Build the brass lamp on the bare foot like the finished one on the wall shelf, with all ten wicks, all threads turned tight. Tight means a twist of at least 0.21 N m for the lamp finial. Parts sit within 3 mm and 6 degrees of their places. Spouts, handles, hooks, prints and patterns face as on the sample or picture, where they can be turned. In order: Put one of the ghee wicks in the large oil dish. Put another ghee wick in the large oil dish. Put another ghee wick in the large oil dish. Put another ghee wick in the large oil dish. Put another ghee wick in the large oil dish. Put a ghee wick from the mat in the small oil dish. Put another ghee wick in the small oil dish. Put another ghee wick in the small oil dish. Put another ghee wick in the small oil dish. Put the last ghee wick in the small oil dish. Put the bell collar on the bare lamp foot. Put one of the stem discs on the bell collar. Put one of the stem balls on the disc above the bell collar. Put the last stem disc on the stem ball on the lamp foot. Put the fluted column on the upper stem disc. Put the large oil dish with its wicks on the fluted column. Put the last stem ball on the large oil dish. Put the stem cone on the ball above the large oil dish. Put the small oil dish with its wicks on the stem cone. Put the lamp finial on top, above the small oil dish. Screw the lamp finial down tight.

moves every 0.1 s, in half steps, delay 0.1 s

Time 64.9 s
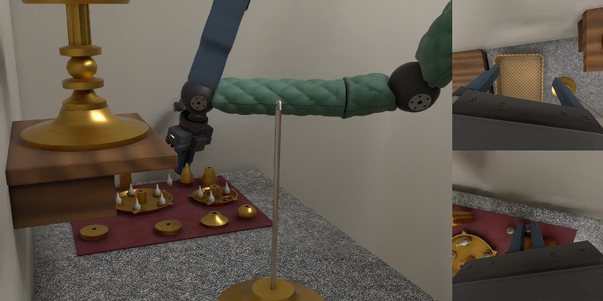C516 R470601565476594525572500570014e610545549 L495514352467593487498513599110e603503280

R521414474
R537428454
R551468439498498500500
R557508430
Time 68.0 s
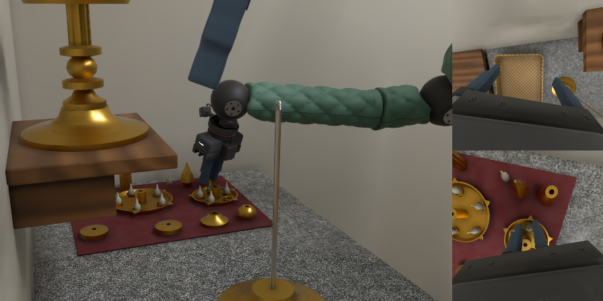C516 R487600542475594524570500572021e626552546 L495514352467593487498513599110e603503280

R434436539500498500500
R424462547
R422500546500498500500
R434528539
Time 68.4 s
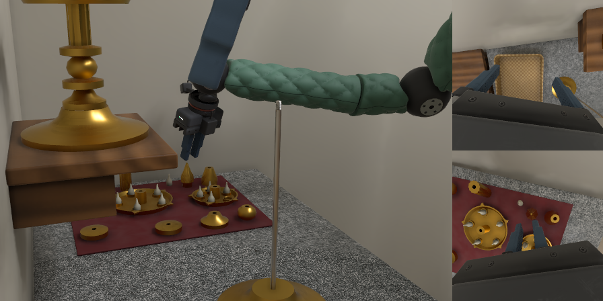C516 R474588550475594524569500572021e613547548 L495514352467593487498513599110e603503280

R449540530
R473538518
R490530508e473492491
R498516501
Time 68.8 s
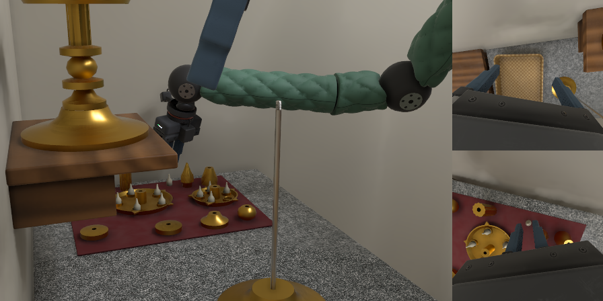C516 R462596557476594523569500572021e603544546 L495515352467593487498513599110e603503280

hold
hold
hold
hold
hold
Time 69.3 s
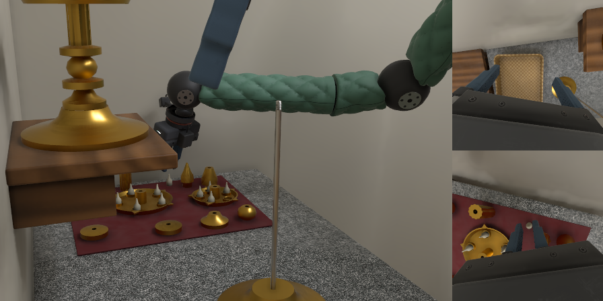C516 R462598557475594523569500573021e603543546 L495514352467593487498513599110e603503280

hold
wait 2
R502514499
R502532500
R502538499
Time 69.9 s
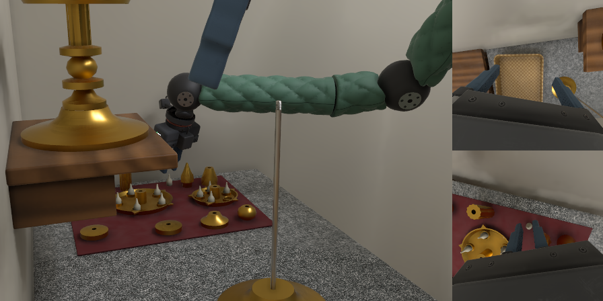C516 R462601557475594523569500573021e603543546 L495514352467593487498513599110e603503280

R502526499
R503514497
hold
R502496499
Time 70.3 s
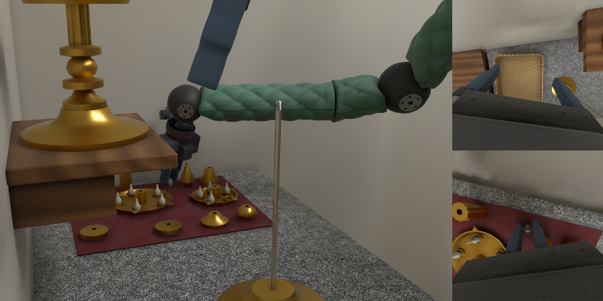C516 R462606557475594523569500572021e602544544 L495514352467593487498513599110e603503280

hold
R502496499500498500492
R502496499
hold
hold
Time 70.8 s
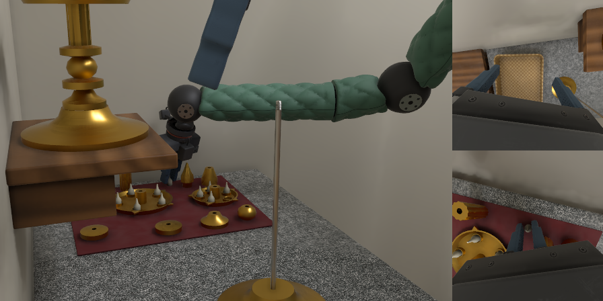C516 R462606557475594523568500573014e602544544 L495514352467593487498513599110e603503280

R502492499
R502476499
R505456497
R515434489
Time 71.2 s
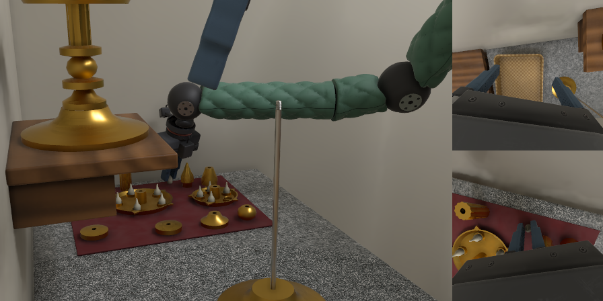C516 R462604557475594523568500573014e603544545 L495514352467593487498513599110e603503280

R528422480
R546424466
R564438452500498500500
R577458441
